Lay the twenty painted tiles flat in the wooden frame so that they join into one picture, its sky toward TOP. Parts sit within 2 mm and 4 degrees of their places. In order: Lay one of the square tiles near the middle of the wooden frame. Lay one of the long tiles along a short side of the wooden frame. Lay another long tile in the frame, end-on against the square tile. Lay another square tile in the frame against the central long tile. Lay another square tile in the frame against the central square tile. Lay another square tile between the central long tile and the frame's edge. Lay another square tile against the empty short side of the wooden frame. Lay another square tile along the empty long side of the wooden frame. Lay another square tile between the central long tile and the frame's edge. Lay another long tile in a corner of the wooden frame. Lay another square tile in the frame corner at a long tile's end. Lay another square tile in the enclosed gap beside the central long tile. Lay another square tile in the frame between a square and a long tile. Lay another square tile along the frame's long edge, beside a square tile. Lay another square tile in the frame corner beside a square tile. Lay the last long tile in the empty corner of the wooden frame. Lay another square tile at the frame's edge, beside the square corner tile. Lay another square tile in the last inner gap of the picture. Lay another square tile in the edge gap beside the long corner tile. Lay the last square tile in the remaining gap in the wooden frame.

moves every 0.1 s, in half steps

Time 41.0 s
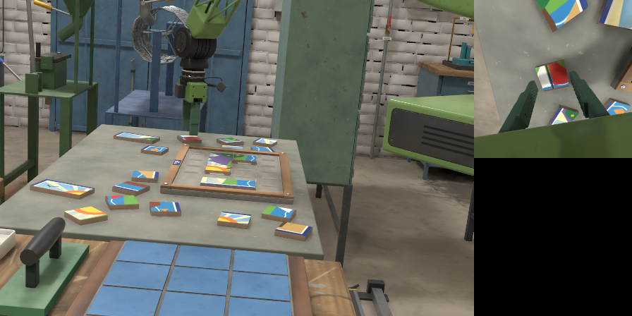C513 R473597702500600500536500407060e521451638

R500502500
hold
R500500500
hold
R500500500500500500508
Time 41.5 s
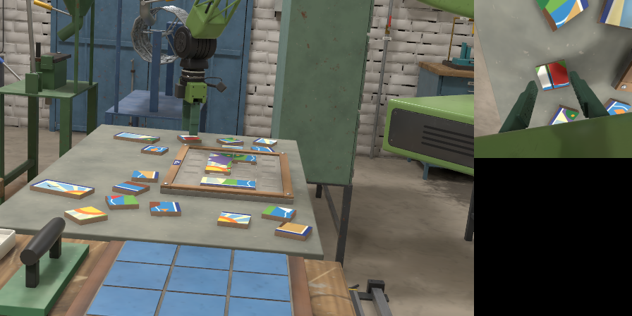C513 R473597702500600500536501407060e521451638

R500508500
R500518500
R500522500
R502520499500502500500
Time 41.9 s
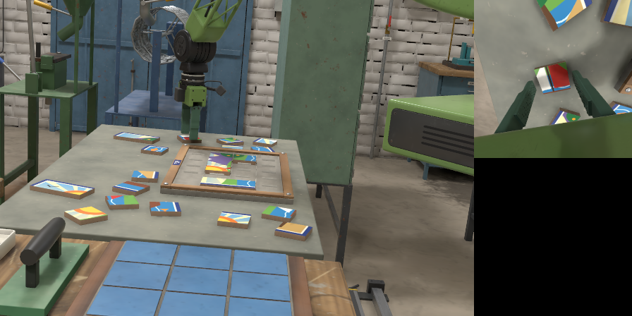C513 R473600702500600500536500407068e521453639

R502514499
R500510500
hold
hold
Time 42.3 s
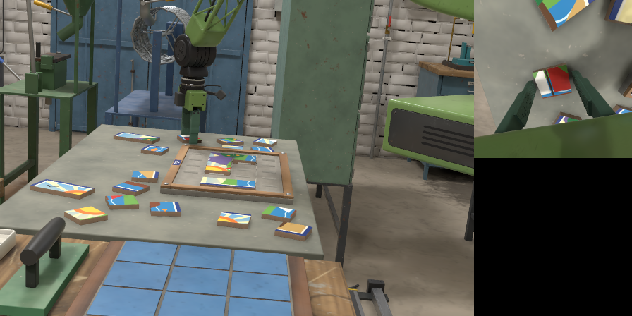C513 R473603702500600500535500406068e521455639

hold
R500500500500500500475
hold
hold
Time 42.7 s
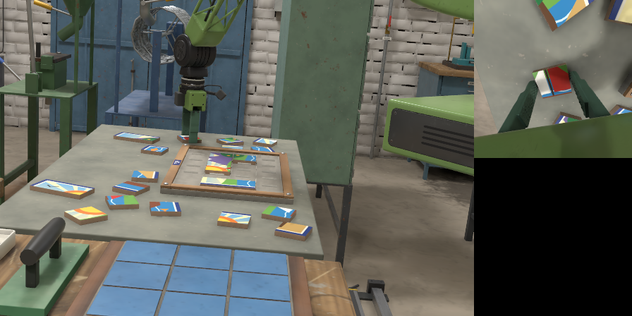C513 R473603702500600500535501406055e521455639

hold
hold
hold
R500494500
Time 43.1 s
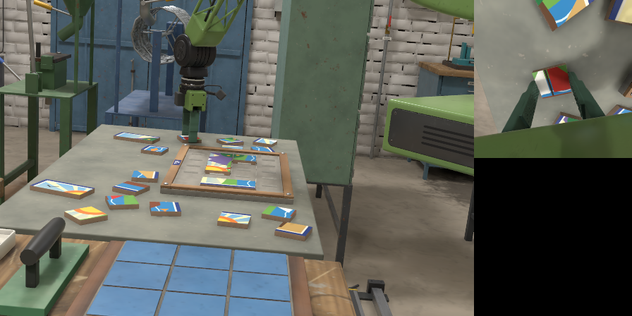C513 R473603702500600500535500406054e521455639

R500482500
R501470497500498500500
R504458494500494500500
R508458479499480498500
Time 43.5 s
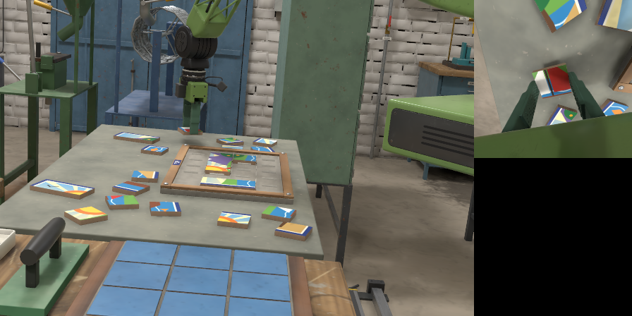C513 R473596701500600501539501408054e521450638

R516462455497460499500
R528474432498442501500
R536488417500426500500
R538498407500418500500
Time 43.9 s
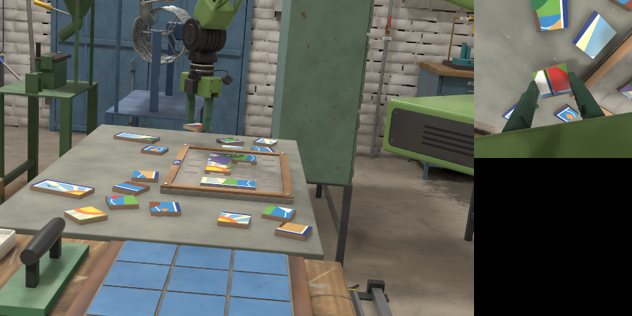C513 R480591686500600500577501436054e523437632

R536500403499416498500
R538498402499414498500
R538500402499414498500
R539500404497414499500
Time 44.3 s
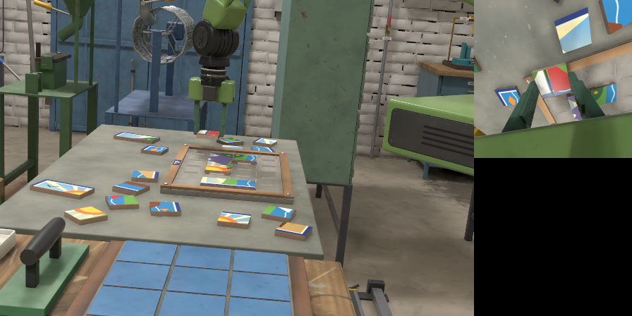C513 R487591667500600501599500487054e522426625

R539500404497414499500
R538498402500414500500
R537500401500414500500
R538500402499414498500
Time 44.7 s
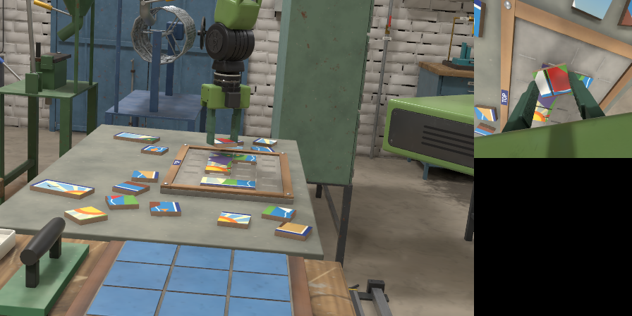C513 R496591646500600501587500550054e521419618

R539500404499414498500
R540504402497412499500
R538506402497412499500
R535510415500422500500
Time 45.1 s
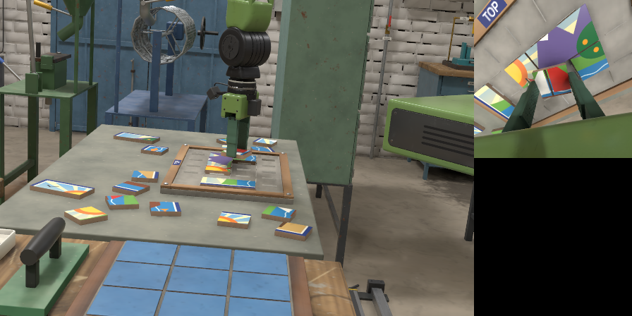C513 R505592625500600500538500593054e518415612

R527510430500438500500
R518510454497458499500
R510510475499478498500
R505506491500492500500
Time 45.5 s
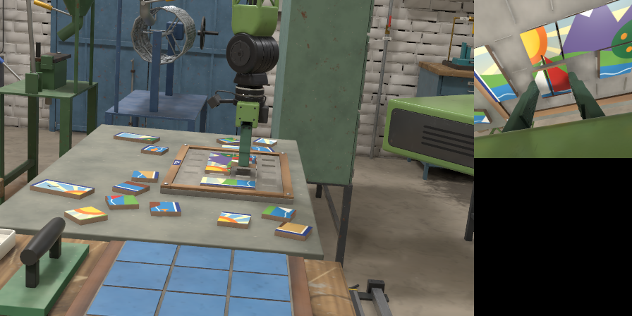C513 R509595614500600500504500600054e514416609

hold
hold
R500500500
hold
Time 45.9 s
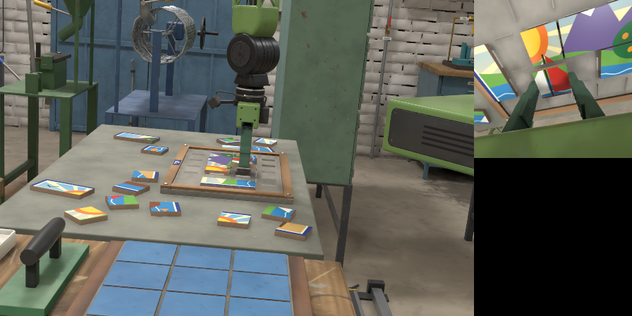C513 R509595614500600500504500600054e514416609

hold
R499508498
R499516498
R498520501
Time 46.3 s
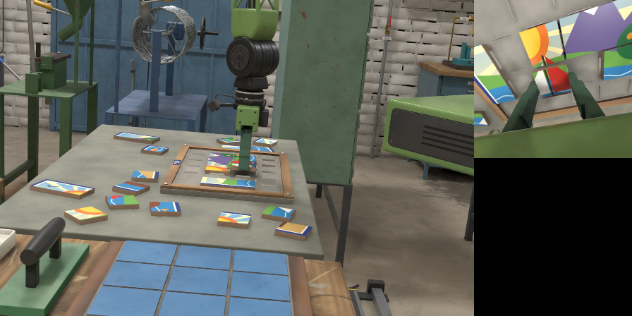C513 R509597614500600500504500600054e513418610

R500518500
R500514500
R500510500
hold
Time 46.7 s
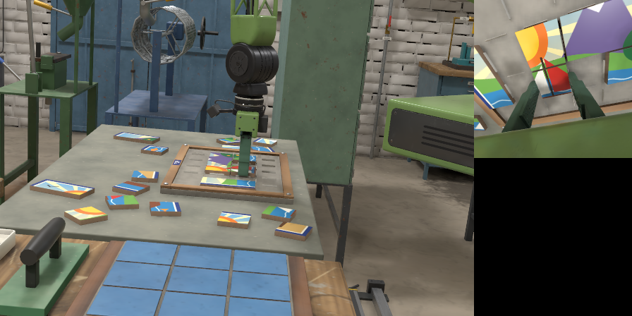C513 R509600614500600500504500600054e512421611

hold
hold
R500500500500500500510
R500500500502500499506
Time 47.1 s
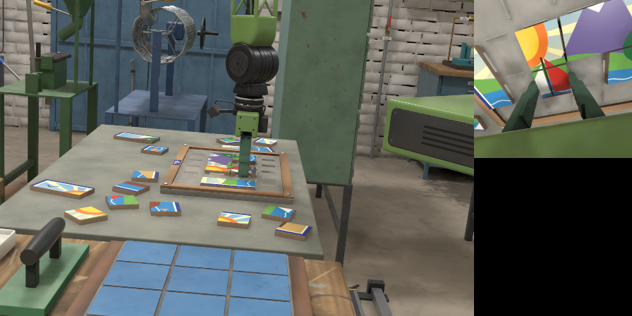C513 R509600614500600500504500600057e512421611

hold
R500502500500500500500
R500498500
R500492500
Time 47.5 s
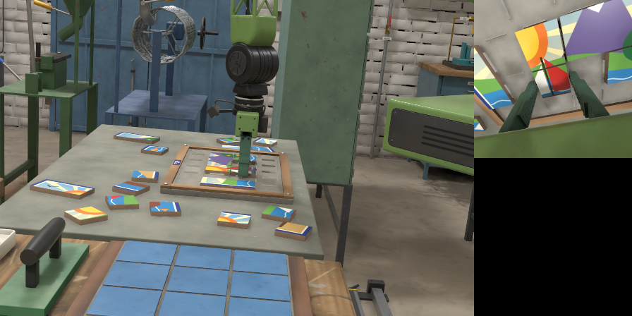C513 R509599614500600500504500600060e512421611

R500486500
R499478507500504500500
R498472519500512500500
R497476541500528500500
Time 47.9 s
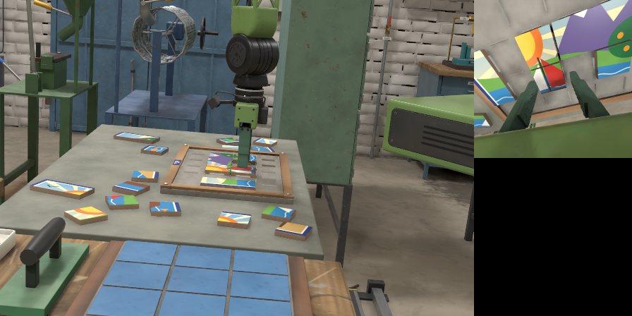C513 R509594617500600500511500599060e514416610

R495484560500540500500
R494490580500554500500
R491494608500572500500
R489498631500586500500
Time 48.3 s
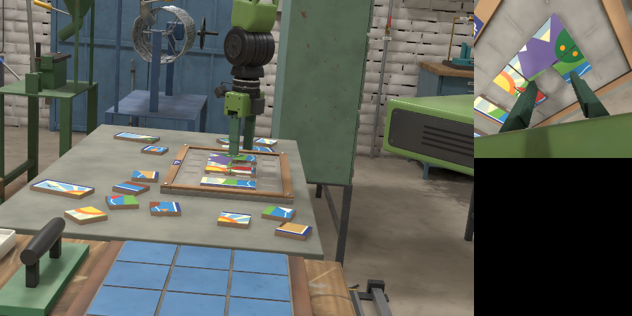C513 R507592637500600500555500584060e522416617

R489500640500592500500
R490502638502594499500
R491508635502592499500
R490514624500584500500
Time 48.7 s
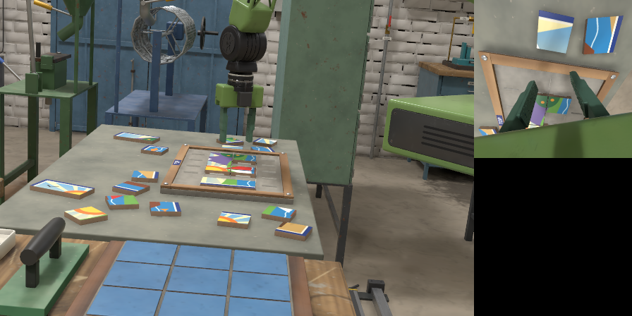C513 R504593667500600499596500529060e530423628

R491518604500570500500
R492520577503552501500
R494518545503530501500
R499512522502514499500
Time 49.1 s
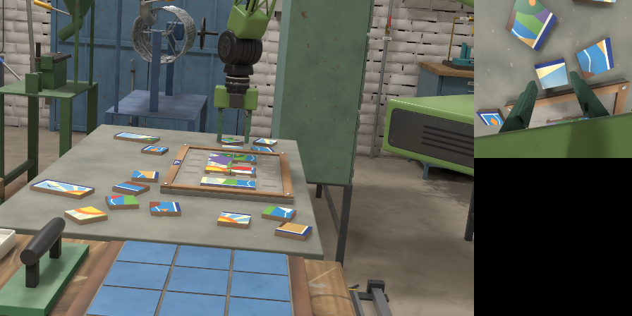C513 R503597681500600499600500496060e533431636

R500504509
hold
R499500498501500502500
hold
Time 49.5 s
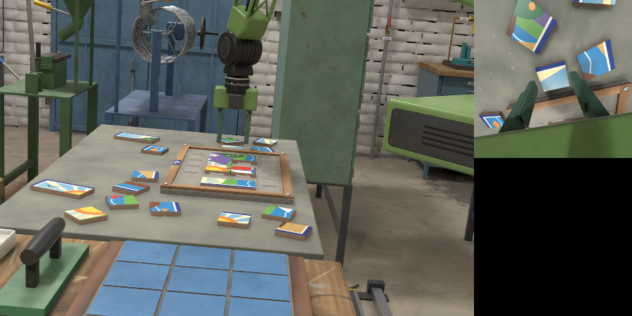C513 R503597681500600500600500495060e533432636

hold
hold
R500510500500500500508
R500518500
R500522500
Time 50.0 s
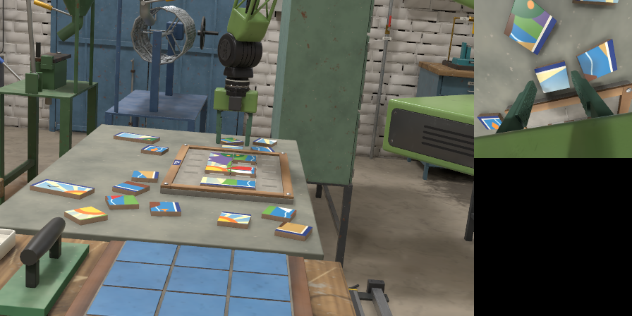C513 R503599681500600500600500495068e533434637

R500518500
R500514500
R500510500
hold
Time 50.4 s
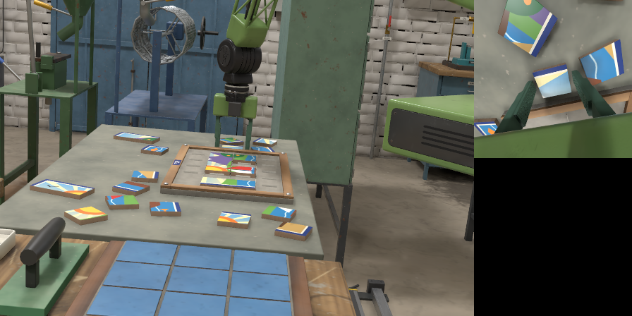C513 R503603681500600500600500495068e532436638

hold
hold
R500500500500500500475
hold
hold
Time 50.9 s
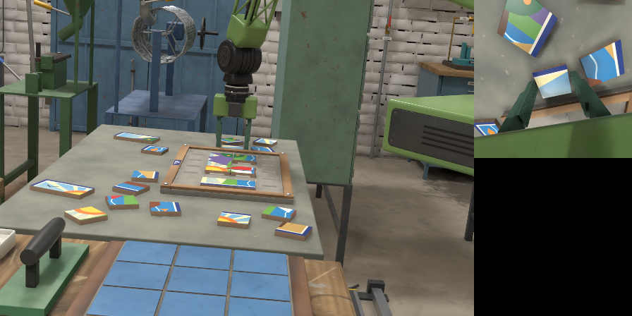C513 R503603681500600500600500495056e532436638

hold
hold
hold
R500494500
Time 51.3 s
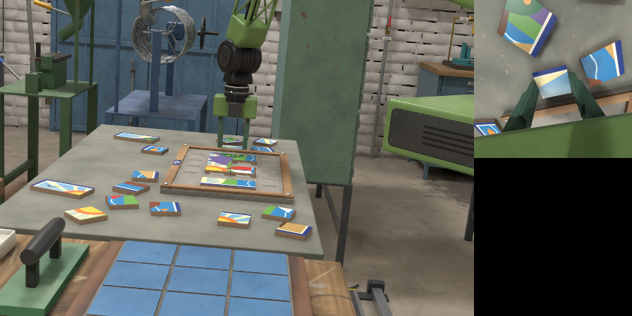C513 R503603681500600500600500495054e532436638

R500484500
R499470498500498500500
R497458495500494500500
R491456485500482500500
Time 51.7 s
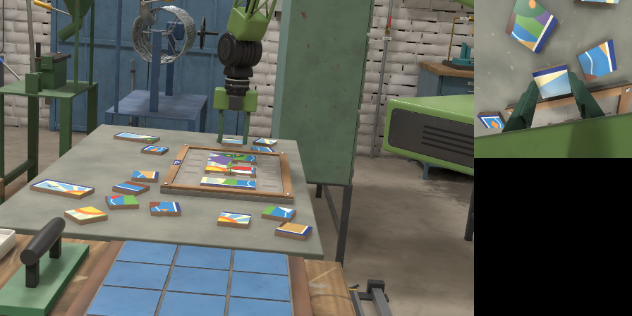C513 R502597681500600500600500497054e533431636

R481464469499462498500
R470476450499438498500
R460488433500420500500
R456496426500410500500
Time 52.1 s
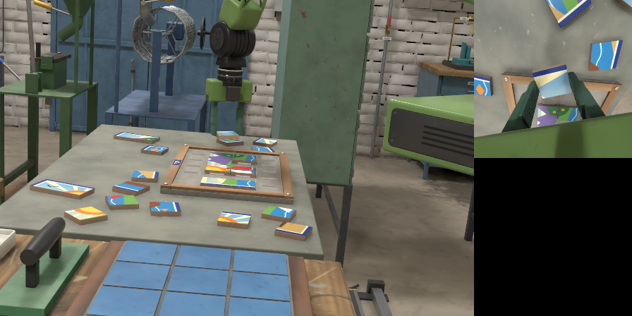C513 R497591671500600500592500539054e528425629

R455500424498408501500
R454502426498408501500
R456506426500408500500
R458508429500414500500
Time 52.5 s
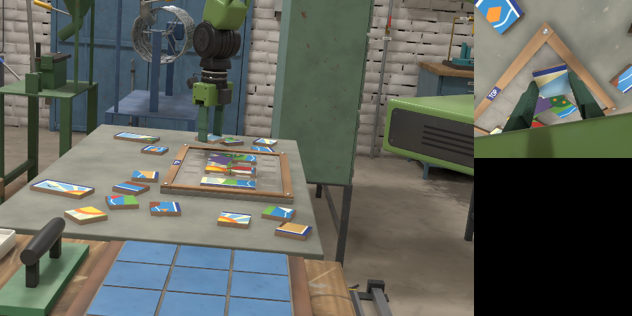C513 R487592654500600500545500589054e518423619

R466510441500428500500
R477512460500448500500
R486510476500470500500
R495506489498486501500
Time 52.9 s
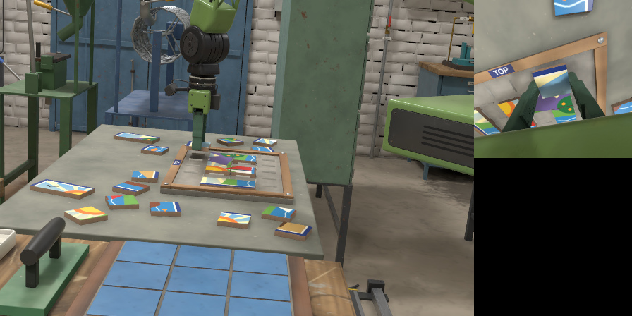C513 R482594645500600500508500600054e512424614

R498502496
hold
hold
hold
hold
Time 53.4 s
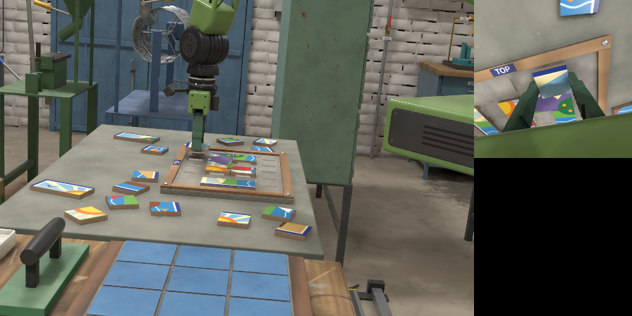C513 R481595644500600500504500600054e512424614

R500508500
R500516500
R498520501
R498518501502500499500
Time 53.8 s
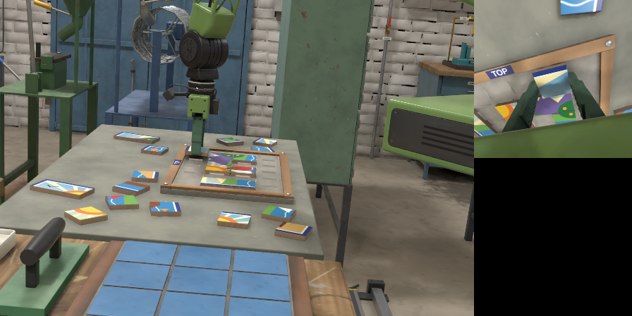C513 R481597644500600500504500600054e511426615

R500514500
R500510500
hold
hold
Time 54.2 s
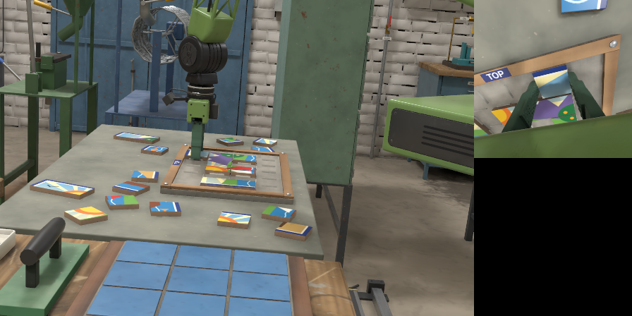C513 R481600644500600500504500600054e510428615

R500500500
hold
R500500500500500500510
R500500500500500500506
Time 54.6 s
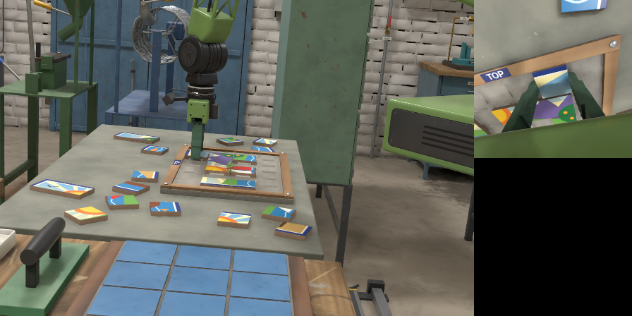C513 R481600644500600500504500600054e510428615

hold
hold
hold
R500496500
R500488500
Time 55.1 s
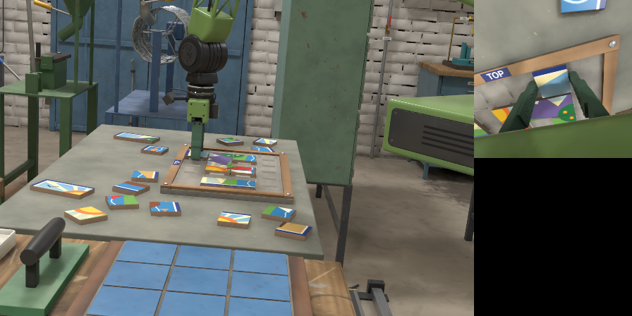C513 R481599644500600500504500600060e510428615

R503476505500502500500
R506472517500508500500
R516474543500518500500
R525480572500530500500
